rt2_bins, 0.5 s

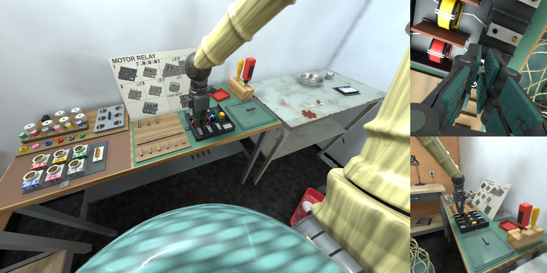R 578 -96 78, 0 0 -100, -98 -21 0, 8. Camera 127 -17 482, 66 -15 -74, -22 -98 0

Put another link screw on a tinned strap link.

0 126 119 120 127 128 118 255
